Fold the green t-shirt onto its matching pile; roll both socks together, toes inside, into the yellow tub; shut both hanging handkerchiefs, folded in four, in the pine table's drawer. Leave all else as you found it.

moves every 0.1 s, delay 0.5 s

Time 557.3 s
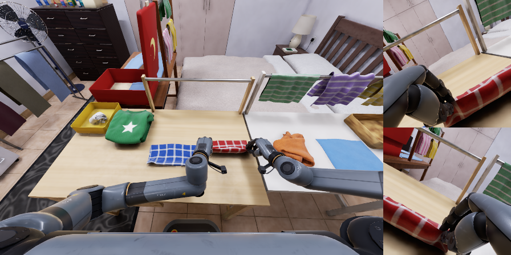C550 R573639336479591535502464593000t516544621i524555624m506555624r487546619e628541256 L524640338525591534494536407000t517455621i524443625m506445624r487449619e424611275 E500550

R500507488502500500500 L499507489502501499500
R500506489502500500500 L500506489502501500500
R500505491502500500500 L500505490502500500500
R500505492 L500504492
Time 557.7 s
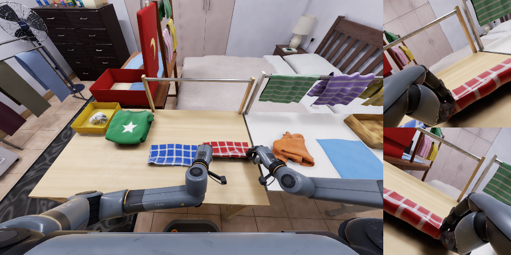C550 R573644330478590538502461592000t516544621i524555624m506555624r487546619e629543256 L523644332525590536494539408000t517455621i524443625m506445624r487449619e422613271 E500550

R499504493501500500500 L500504493
R499502495 L500503495501500500500
R500501497
hold
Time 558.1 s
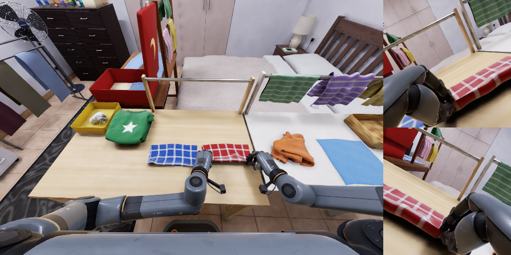C550 R573646325478589541501459591000t516544621i524555624m506555624r487546619e629545256 L523647327525589539493541409000t517455621i524443625m506445624r487449619e421614268 E500550

L500500500
hold
hold
hold
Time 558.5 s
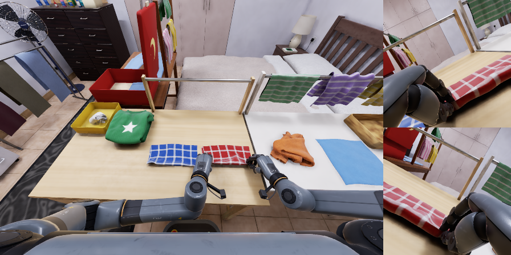C550 R572648323478588542501458591000t516544621i524555624m506555624r487546619e629547256 L523649324525588540494543410000t517455621i524443625m506445624r487449619e421614265 E500550

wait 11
R500500499t505526487r500501500 L500499499t504475486m500508496
R500499498t504517493i499488495m500495498r500504501 L499498497t503483492i499515493m500505497r500498501
R500498497t502500500i500499499m500502500r499509501 L499498496t501501500i500503498m500498500r499492502
R499498496t501492502i500503500m500503500r499509501 L500499497t500509502i500499499m500497501e499499502
R500499496t501484502i501509500m500509500r499513501 L500499497t500517503i501493500m500491501r499490501
R500499497t501489502i500505501m500504501r499506501 L499498497t500513502i500497500m500495501r500497500
R500498497t500491501i501507501m500507501r499508501 L499499497t500510501i501493500m500493500r499494500
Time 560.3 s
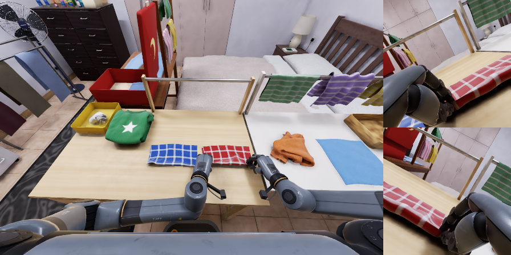C550 R573648322478588542501458591000t516544621i524555624m506555624r487547619e629546255 L523648324525588540494543410000t517455621i524443625m506445624r487449619e421615265 E500550

R500498497t500497500i500502500m500503500r500504500 L500499497t500502500i500498500m500498500r500497500
R500498497t500493500i501507500m500508500r499508500 L500498497t500505500i501493500m500494500r499492500
R500499497t500499500i500501500m500501500r500502500 L500498497t500502500i500498500m500498500r500497500
R500499497t500495500i501505500m500505500r500506500 L500499497t500507500i501493500m500493500r499493500
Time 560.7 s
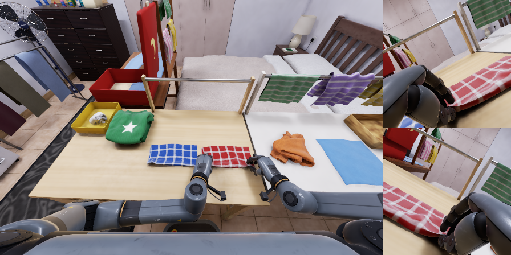C550 R572647321478588542501458591011t517534623i525561624m506561624r486560621e629546254 L523648323526588540494543410011t517466623i525439624m506439624r486439621e421614265 E500550

R500498498t500498500i500502500m500501500r500502500 L500498497t500502500i500498500m500498500r500498500
R500495499499501500500t500494500i501506500m500506500r500505500 L500494499499499500500t500505500i500495500m500495500r500495500
R499491500498501500500t500498500i500502500m500502500r500501500 L500490500497499500500t500502500i500499500m500498500r500499500
R499486501497501500500t500496500i500504500m500504500r500504500 L500485501497499500500t500504500i500497500m500496500r500497500
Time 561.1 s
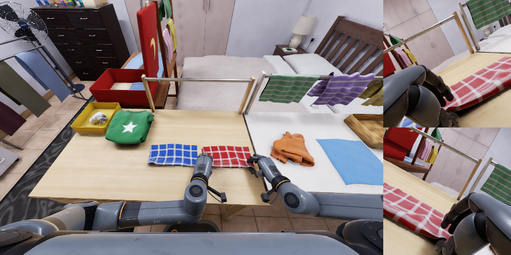C550 R572646320478588542501458591024t517526624i525567625m506567624r486567621e629545254 L523647321525588540494543410023t517473624i525433624m506433625r486433621e420614265 E500550

R500481502497501500500t500498500i500501500m500501500r500502500 L500480502497499501500t500502500m500498500
R500478502497501500500t500497500i500503500m500503500r500503500 L500479502497499501500t500503500i500497500m500497500r500497500e503499507
R499480502r500502500 L500482501
R499488501499500500500 L500489501499500500500m500499500
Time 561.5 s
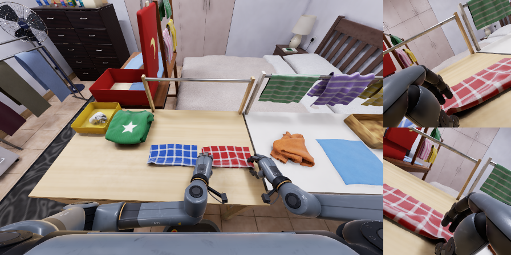C550 R572645319478589541502459591032t517523624i526571625m506571625r485571621e629544253 L523645321525588539494542409032t517477624i526429624m506429625r485428621e420615264 E500550

Rt500499500
hold
hold
hold
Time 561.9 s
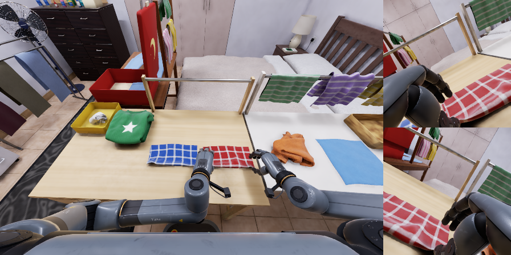C550 R572636319479590537503463593037t517520624i526574625m506574625r485574621e629537248 L523637321524590535495538407038t517480624i526426624m506425625r485426621e422615266 E500550

R500500500
L500501500
hold
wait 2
R501492502499499499500 L501495502499506503500
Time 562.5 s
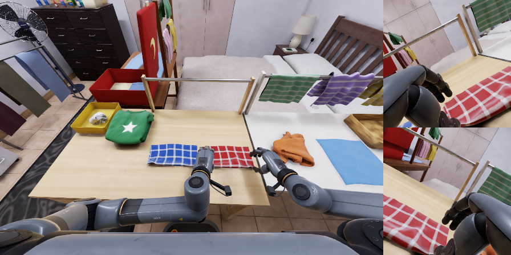C550 R572635320479591537503463593039t517519624i526575625m506575625r485575621e628534246 L523635321524591535495537407040t517481624i526425624m506425625r485425621e422615266 E500550

R502484505498497497500 L504490503498513505500i500501500m500501500r500501500
R504480508497496497500 L507488504498515506500
R506479511497496498500 L509489505498516506500t500499500i500499500
R508479514498496498500 L512490506498516507500i500501500m500501500
R510479516498496497500t500501500i500499500m500499500r500499500 L515490507498515506500i500499500r500501500e504486527
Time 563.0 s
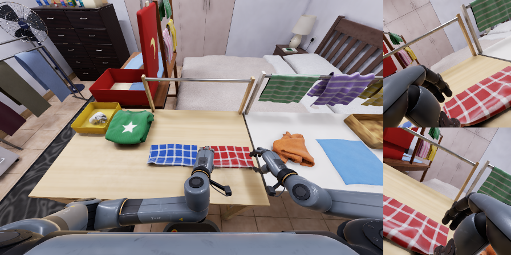C550 R572635320479591537503463593039t517519624i526575625m506575625r485575621e628534246 L523636321524591535495537407040t517481624i526425624m506425625r485425621e422615266 E500550

R512478518498496497500 L517491507498515506500t500496500i500502500m500501500
R512477520498496498500 L518492507498516506500t500499500
R513477521498497498500 L519493506498516506500
R515477522497497497500e500501494 L519494506498515506500t500501500i500499500r500501500
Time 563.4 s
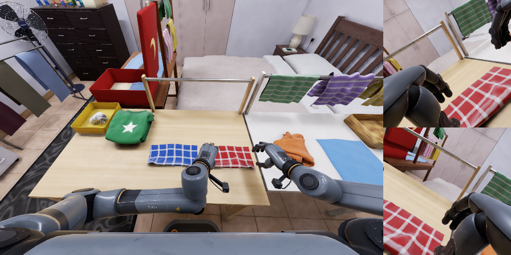C550 R574627323481593532497467594039t517519624i526575625m506575625r485575621e627528240 L526631323523594527472533410039t517481624i526426624m506426625r485426621e420611274 E500550

R516477523497496497500e502507494 L519496506498515506500i500501500m500501500
R515477523498496497500e503509498 L520497505498516506500i500499500m500501500
R516478523498496498500e502507504 L520499505498515504500t500499500i500501500
R516479524498496498500e502504508 L522501505498514503500i500499500
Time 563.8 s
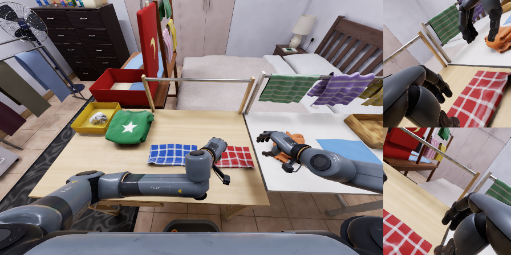C550 R579617330483595528490470595038t517519624i526574625m506574625r485574621e625523236 L533628325519596519449526418035t517478624i526427624m506427625r485427621e423604285 E500550

R516480524498496497500 L525504505498514503500t500495499i500502500m500501500
R516480524498497497500 L528505505498515502500t500499500r500501500
R516482523498497497500 L530507505498515502500t500497500m500501500
R515482522498496497500t500501500i500499500r500499500 L532508505498514502500t500501500i500499500
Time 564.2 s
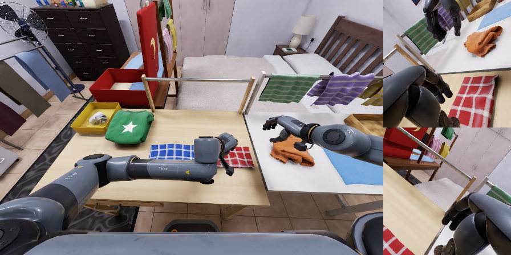C550 R586607340486596523484475595038t517520624i526574625m506574625r485574621e625525234 L542626328513598512429518432036t517479624i526427624m506427625r485427621e429597296 E500550

R514483521498496497500m500499500 L532508504498514502500t500501500i500501500
R513485519498496497500 L531508504498515503500t500501500r500501500
R511487517498497497500 L529508504498515503500i500501500
R510488515498497497500 L527508504498514502500i500499500
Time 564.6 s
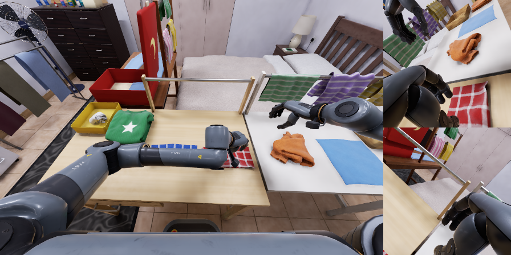C550 R593598350488598518477479595038t517520624i526574625m506574625r485574621e626526239 L553627330510599507415512450032t517476623i526428624m506428625r485428621e437591303 E500550

R508490513498496497500 L524507504498514502500i500501500m500501500
R506492510498496497500 L520506503498514502500i500499500m500501500
R504495507498496497500 L514504502498514503500t500496500i500502500
R503496505498497498500 L508502501499514502500t500499500i500501500e523485499
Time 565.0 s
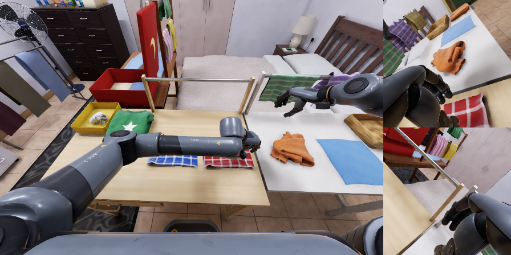C550 R600591359491599514470484594036t517520624i526573625m506573625r485573621e626527246 L567631331507600501405507470032t517477623i526429624m506429625r485429621e452584308 E500550

L504501501499508501500t500496500i500502500m500501500e513488500
R500499500499499499500 L501500501500502500500t500501500i500500501
Lt500502500i500499500
hold
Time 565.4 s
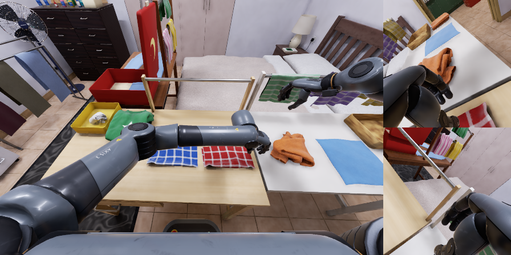C550 R604587365495599510465488593036t517520624i526573625m506573625r485573621e626527252 L577634332502600496400502491031t517477623i526429624m506429625r485429621e467577309 E500550

L499502500500500501500t500501500i500502500r500502500
L499510500500500502500t500495500i500504500m500501500e506497500
L499519501500500504500t500498500i500502500m500502500e511494498
L499524501500500505500t500495499i500503499r500502500e515495495
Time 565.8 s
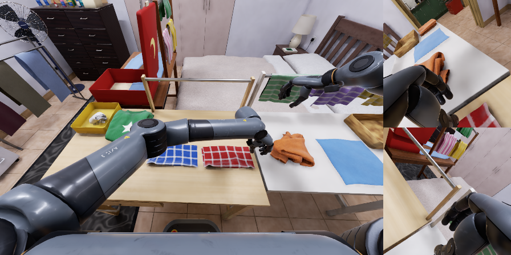C550 R604586366496600508461491592036t517520624i526573625m506573625r485573621e626527255 L580635333500600495400500504027t517474623i526431625m506430624r485429621e473573308 E500550

L499523501500500504500t501487497i499508498m500505499r500502500e516496494
L500517500501500503500t500498500i500501500m500501500e512496495
L500511500t501495499i500503500m500502500r500501500e508498497
L500507500500500501500t500506502i500496501m500499501
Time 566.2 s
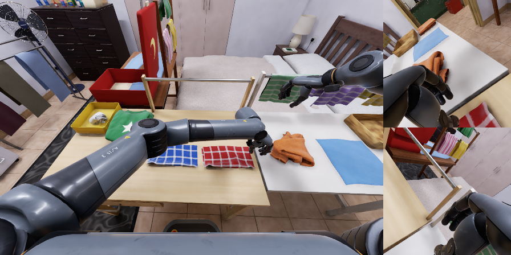C550 R605586366497600508461492592036t517520624i526573625m506573625r485573621e626527255 L580637333498600495400499504028t517475623i525432625m506431624r485431621e474573308 E500550

L499506501
L499506500
L500504500
hold
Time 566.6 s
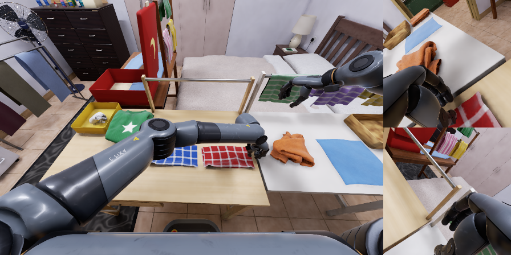C550 R605586366497600508461492592036t517520624i526573625m506573625r485573621e626527255 L579646333493600495400493504014t517467622i525437623m506434624r486433621e480571306 E500550

hold
hold
L498503500500500501500t500497499m500499500r500502500
L497503500500500502500t500492498i500503499m500501500r500505500
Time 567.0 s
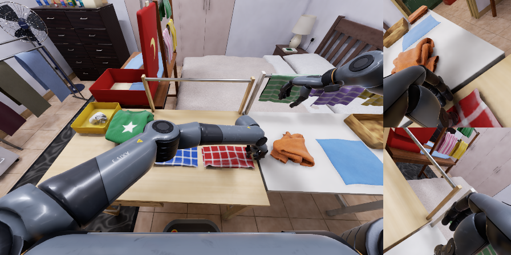C550 R605586366497600508461492592036t517520624i526573625m506573625r485573621e626527255 L579649333491599495400492504021t517471624i525434624m506435624r486433621e482572304 E500550

L496503500500500503500t501482495i499508498m500504499
L496503500500500503500t502481494i499511497m500505499r500504500
L497502500500500503500t503479491i499512496m500506498
L497501500t502485493i499510497m500505499r500503500
L497500500500500503500t502487494m500505499
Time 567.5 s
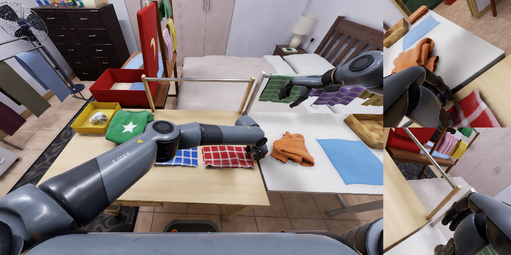C550 R605586366497600508461492592036t517520624i526573625m506573625r485573621e626527255 L579649333491600495400491504020t517470623i525434624m506435624r486434621e482572305 E500550

L497500500500500504500t502489495i499510497r500502500
L498500500500500504500t502487494i499512496m500504499r500503500
L498501500500500504500
L499501500500500500500t499510506i500499502m500500503r500504500
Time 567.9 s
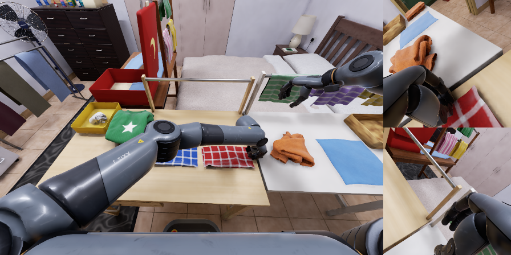C550 R605586366497600508461492592036t517520624i526573625m506573625r485573621e626527255 L578650333487599496401488504000t518452618i525442622m506441622r486439621e483571304 E500550

L498500500500500497500t500509506i500500502r500504500
L498501500500500497500t500506504i500501501m500502502r500504500
L499501500500500498500t500498501i500504500m500504500r500505500
L498498500500500495500t500495500i500505500m500504500r500505500
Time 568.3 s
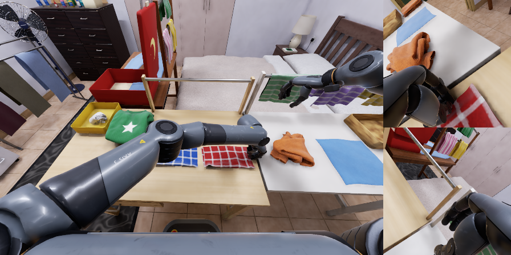C550 R605586366497600508461492592036t517520624i526573625m506573625r485573621e626527255 L577650334482598496402483504000t517450618i524443623m506444622r486442621e484570304 E500550

L496493500501500492500m500504500r500505500
L494486500502500490500i499506499m500505500
L492482499502500489500i499507499e469494515
L491481499501500489500t502487496i499507497m500503498
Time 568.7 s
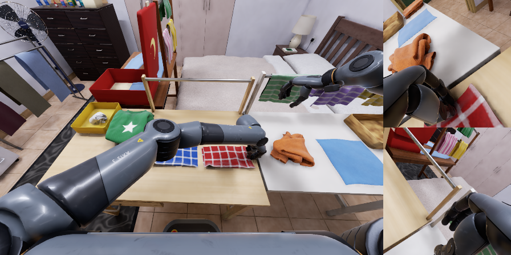C550 R605585366497600508461492592036t517520624i526573625m506573625r485573621e626527255 L577649333485599496401485504000t517459624i524444624m506446624r487447621e483570305 E500550

L492483499501500491500t504473489i499514494m500507496
L496490499501500494500t506462481i498520490m500510494
Lt501501500i500501500m500499500r500496500
Lt501503500
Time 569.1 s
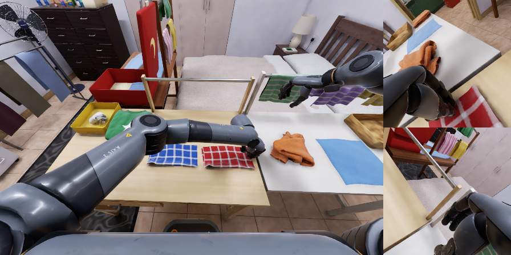C550 R605586366497600508461492592036t517520624i526573625m506573625r485573621e626527255 L575645334497600498400498504000t516458625i524447625m506449625r487452621e473571309 E500550

hold
Li500502499
Lt501497499i500503499m500501499
hold
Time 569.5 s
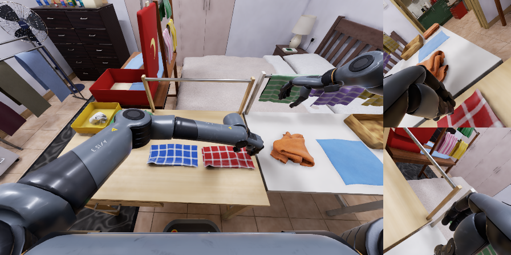C550 R605586366497600508461492592036t517520624i526573625m506573625r485573621e626527255 L573639333509600500400509504000t516454624i524448625m506449625r487453621e462569313 E500550

Lt501497499i500502499
hold
hold
Lt501497499
hold
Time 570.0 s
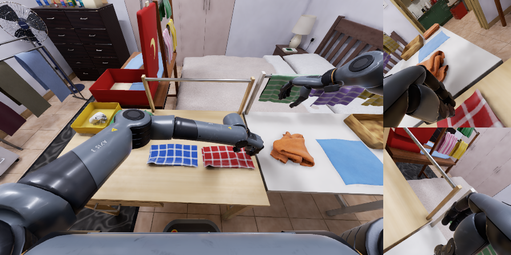C550 R605586366497600508461492592036t517520624i526573625m506573625r485573621e626527255 L573640333509600500400509504000t516459624i524448625m506449624r487449621e462569313 E500550

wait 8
L500502501497500505500t500497499
L501505502495500509500t500499499i500501500m500499500r500499500
L502505500496501507500t500506499i501494500m500494500r499493500
L501505500t500503500i500497500m500497500r500497500
L500504500t500508500i501492500m500493500r499493500
L499505499t500504500i500497500m500497500r500497500
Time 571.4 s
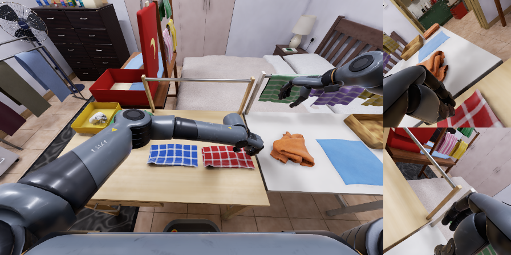C550 R605586366497600508461492592036t517520624i526573625m506573625r485573621e626527255 L573640333509600500400509504000t516458624i524448625m506449624r487449621e462569313 E500550

L499505500t501507500i501493500m500492500r499492500
L500505500t501502500i500498500m500497500r500497500
L501506500t501507500i501493500m500493500r499493500
L500506500t500508500i501492500m500492500r499492500
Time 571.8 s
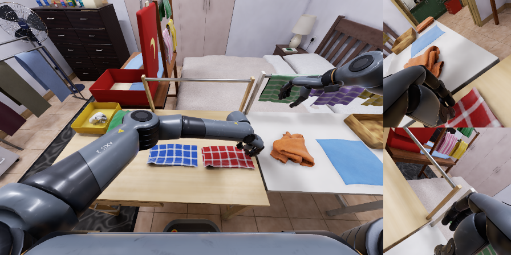C550 R604586366497600508461492592036t517520624i526573625m506573625r485573621e625527255 L573642334500600494400500505000t516462623i524444625m506445624r487444621e468569312 E500550

L499506500
L499506500
L500507500i500499500
L500507500
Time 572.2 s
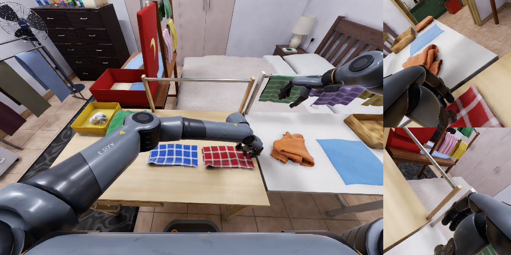C550 R605586366497600508461492592036t517520624i526573625m506573625r485573621e626527255 L573644333500600494400500505013t517468623i525438625m506438624r486438621e469570311 E500550

L500506499
L500504499
L500502500
Lt500498501i500502500m500502501r500502500
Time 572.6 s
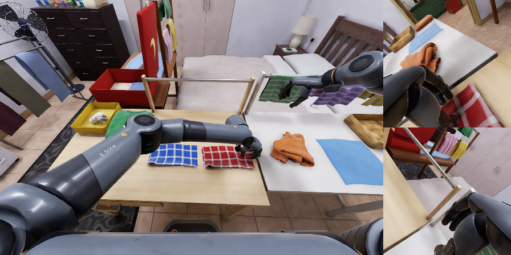C550 R605586366497600508461492592036t517520624i526573625m506573625r485573621e626527255 L573647333500600494400500505028t517475623i526431625m506431624r485431621e469572310 E500550

L498501500t501492499i500505499m500501500r501506500
L497501500t502482496i499510498m500504499r501506500
L497501501t503472490i499516495m500508497r501506500
L497500500t503474490i499515495m500509498
